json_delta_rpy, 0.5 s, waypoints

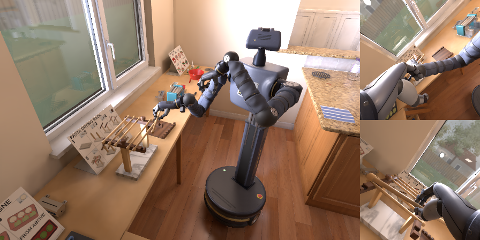R 594 -278 342, 36 -32 -88, 59 -65 48, 7, tips 15 35 124, 24 57 126, 6 58 125, -10 43 56, -22 42 51. L 393 -72 533, 0 0 -100, -36 93 0, 45, tips 15 -17 124, 24 -77 125, 6 -77 125, -10 -40 66, -21 -39 59. Base. Camera 1200 636 1059, -54 -63 -56, -76 65 0

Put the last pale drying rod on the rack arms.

{"right": {"position": {"x": 63.0, "y": 22.9, "z": -52.3}, "rotation": {"roll": 0.4, "pitch": -2.0, "yaw": -13.6}, "grip": 0.00, "thumb": {"thumb_x": 1.0, "thumb_y": 9.5, "thumb_z": -2.9}, "index": {"index_x": -2.0, "index_y": -7.0, "index_z": -2.0}, "middle": {"middle_x": -0.3, "middle_y": -4.8, "middle_z": -2.0}, "ring": {"ring_x": -0.1, "ring_y": 0.2, "ring_z": -0.1}, "little": {"little_x": 0.7, "little_y": -0.9, "little_z": 0.5}}, "left": {"position": {"x": 0.1, "y": 0.8, "z": 0.2}, "rotation": {"roll": -0.1, "pitch": 0.0, "yaw": 0.0}, "thumb": {"thumb_x": 0.2, "thumb_y": 0.6, "thumb_z": 0.0}, "index": {"index_x": 0.0, "index_y": -0.7, "index_z": 0.8}, "middle": {"middle_x": 0.0, "middle_y": -0.1, "middle_z": 0.0}, "ring": {"ring_x": 0.0, "ring_y": 0.0, "ring_z": 0.2}, "little": {"little_x": 0.3, "little_y": 0.0, "little_z": 0.0}}}
